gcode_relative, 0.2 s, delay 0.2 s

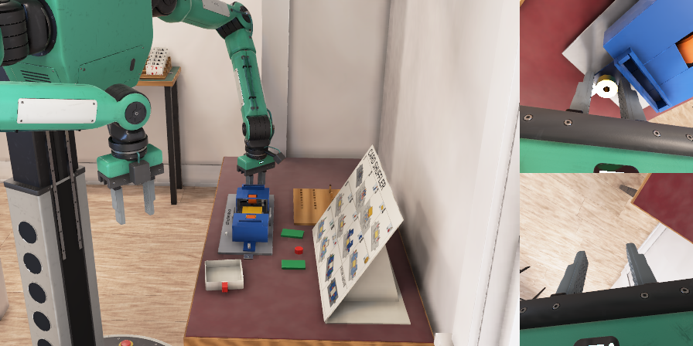R 417 -293 331, 0 1 -100, 41 91 1, 50. L 280 446 31, -5 2 -100, -42 -91 0, 31. Base. Camera 1130 -1152 902, -42 81 -41, 89 46 0

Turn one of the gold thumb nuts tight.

T2 G91 G1 X-1.4 Y0.2 Z0.8 A-0.3 B-1.3 C22.5 S31.0
